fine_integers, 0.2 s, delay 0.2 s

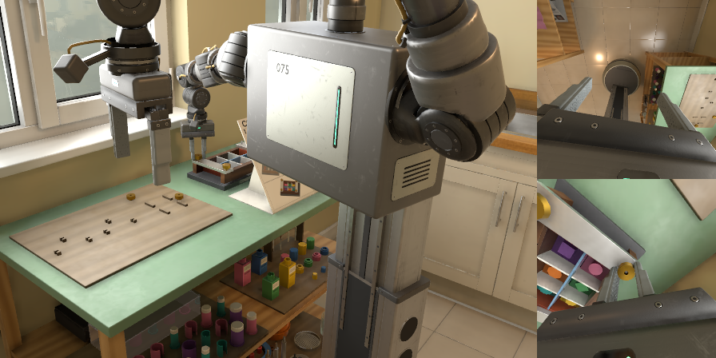R -131 -825 81, 0 0 -100, 91 -41 0, 26. L 456 34 452, 0 0 -100, 0 -100 0, 110. Base. Camera 716 634 693, -58 -72 -38, -79 62 2
-13089,-82515,8128,26348,17105,33,2635,45593,3358,45192,-31407,-2,12,11000,0,0,0

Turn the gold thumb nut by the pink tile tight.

-13062,-82323,8088,27930,14406,24,1853,45614,3400,45219,-31414,-2,7,11000,4,1,0
